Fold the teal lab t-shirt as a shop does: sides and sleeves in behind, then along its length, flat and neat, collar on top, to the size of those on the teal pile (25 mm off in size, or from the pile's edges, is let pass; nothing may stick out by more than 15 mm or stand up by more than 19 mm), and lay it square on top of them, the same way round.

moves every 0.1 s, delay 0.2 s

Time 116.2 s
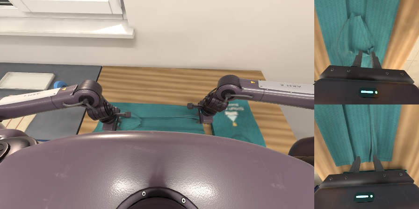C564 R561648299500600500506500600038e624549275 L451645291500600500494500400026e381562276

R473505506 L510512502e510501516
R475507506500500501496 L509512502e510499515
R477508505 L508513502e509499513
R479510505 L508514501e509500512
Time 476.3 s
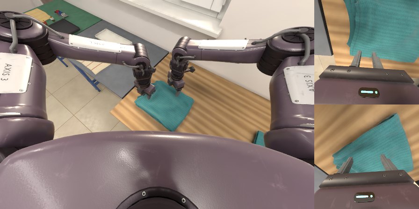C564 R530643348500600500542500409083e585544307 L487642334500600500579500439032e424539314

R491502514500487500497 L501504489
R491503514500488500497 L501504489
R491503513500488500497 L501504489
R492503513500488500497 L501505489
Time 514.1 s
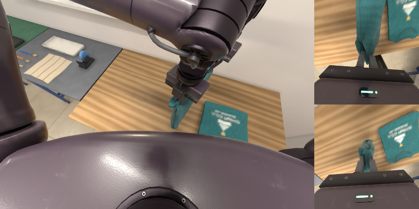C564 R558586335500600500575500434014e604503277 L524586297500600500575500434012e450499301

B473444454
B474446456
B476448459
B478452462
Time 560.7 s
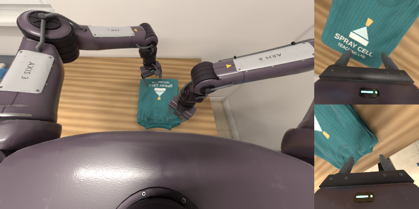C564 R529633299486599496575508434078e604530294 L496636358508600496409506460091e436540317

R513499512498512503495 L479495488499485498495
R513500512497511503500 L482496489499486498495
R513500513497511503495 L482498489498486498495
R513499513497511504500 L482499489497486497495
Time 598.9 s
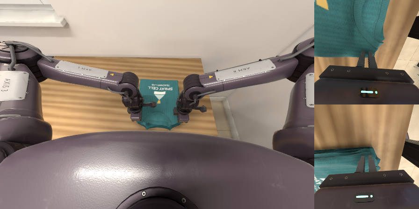C564 R536649301500600499498499400010e599543300 L477649304500600499498499400009e411551309

R499489525500500499519 L500489525500500500507
R499489532 L500489533
R499491537500500500507e492491504 L500490537500500500507e507489503
R499492539 L501492538
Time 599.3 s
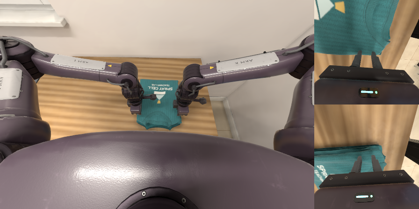C564 R535644311501600499498499400029e599540300 L477644314500600499498499400029e410548309

R500493539501500500505 L501494538500500500505
R500496535 L500496535
R500498532500500500504 L500498533501500500504
R499500530 L501499530
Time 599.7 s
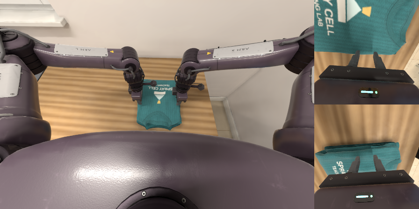C564 R535641328501600499497499400041e595537301 L478642330500600498498498400041e413544310

R500501529501500500503 L501500529500500500503
R500501528e483499507 L500501529
R500501528501500500503e483501507 L500502528501500500503
R500502527e483506507 L500503528
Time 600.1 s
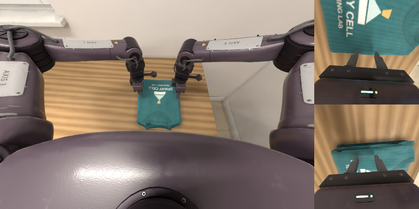C564 R535641341501600499497499400048e590538304 L478641344500600498498498400048e418544312

R500504524500500500503e482507507 L501504526500500500503
R500504522e483505506 L501504523
R500504519 L501504519
R500503513 L500503513
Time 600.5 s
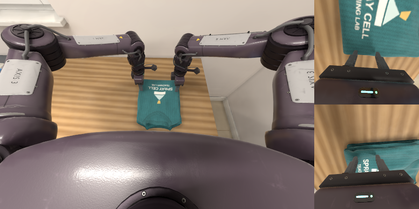C564 R535643353501600498498498400054e583539307 L479643357500600498498498400054e425545314

R501502508 L500502508
L500501503
hold
hold
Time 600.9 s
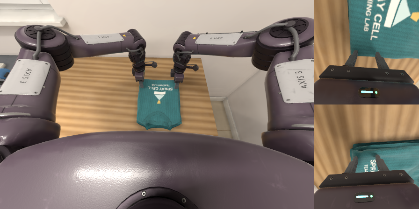C564 R535644359501600499498499400054e578540308 L479645362500600498498498400054e430546315

R500499499
R500500499
R500501499 L500501499
R500503499 L500503499501500500500
R500505498 L500505499
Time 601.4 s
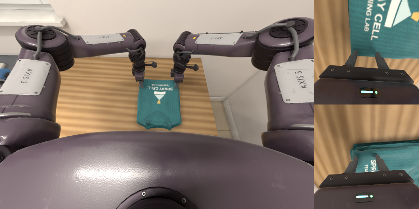C564 R535644359501600499498499400054e578541308 L479645363500600498498498400054e430546316

R500507498 L500506499
R500507499 L500507499
R500507499501500500500 L500507499501500500500
R500507499 L500506499
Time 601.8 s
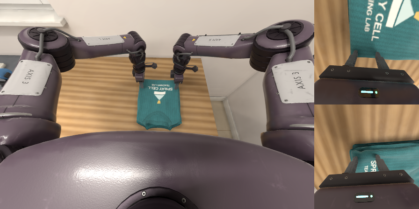C564 R535647359501600499498499400054e577542309 L479647363500600499498499400054e431548316

R500507498 L500506499
R500507498501501501500 L500507499
R500507499 L500507498
R500506499 L500505498501500500500
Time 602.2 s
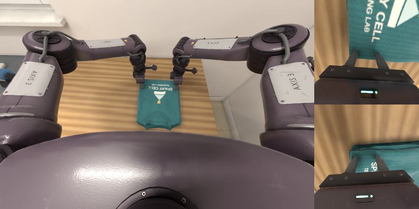C564 R535650359501600500498500400054e577544309 L479650363500600500498500400054e431550316

R500504499 L500503499
L500502499
hold
hold
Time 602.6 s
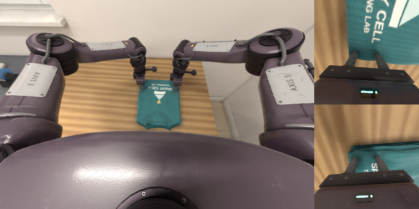C564 R535653359500600500497500400054e577546309 L479653363500600500498500400054e431551316

hold
R500501499 L500501499
R500503499 L499503499
R501504498 L499504499
R501503498 L500504499
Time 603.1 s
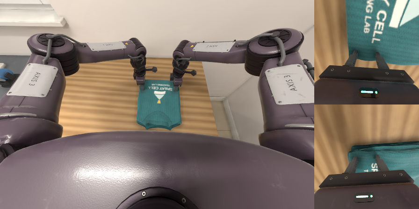C564 R535653360500600500497500400054e577546309 L479653363500600500498500400054e431551316

R500504499 L500505498
R500505499
L499505499
R501505499 L499506499
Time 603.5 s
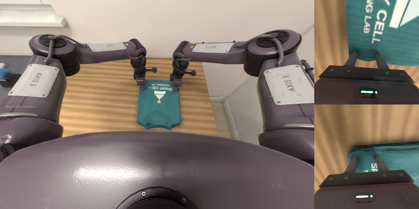C564 R535654360500600501497501400054e577547310 L479654364500600501498501400054e432552316

L499507498
R500505498
hold
R501506499
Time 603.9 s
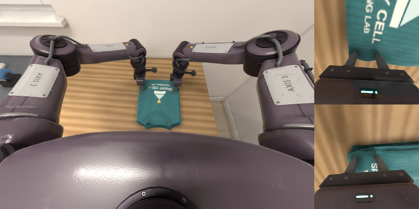C564 R535654361500600501497501400054e577547310 L479654364500600501498501400054e432552317

hold
hold
R501505498
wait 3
L500506498
R500506499
hold
R501506498
hold
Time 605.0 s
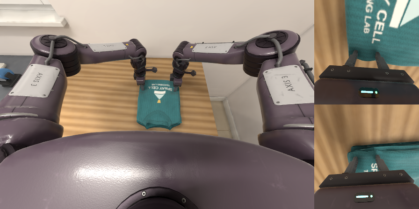C564 R535654361500600501497501400054e576547310 L479654364500600501498501400054e432552317

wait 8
R501503498 L499504499
R501500498 L499501499
R501496499 L500496498
R500491498 L500491498500501500500
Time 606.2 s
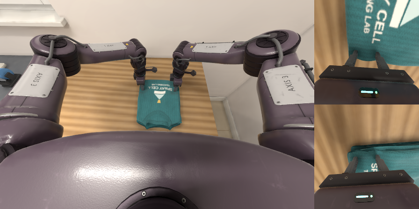C564 R535654360500600501497501400054e577547310 L479654364500600501498501400054e432552317

R500487498500499500500 L500487498
R500484498500499500503 L500484498500500500503
R501485498499500501500 L500485498499500499500
R502487498499500502510 L499487498499500498510
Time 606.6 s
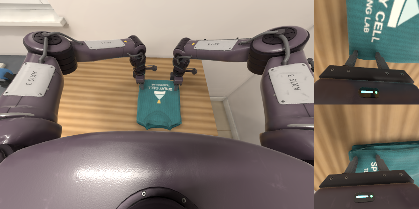C564 R535649359500600500498500400054e578545308 L479650363500600500497500400054e430550315

R504489497500500505500 L496489496500500495500
R508490494501500508508 L492490494500500492518
R514491490501500509500 L486491491499500491500
R518491488500500509508 L482491488499500491508
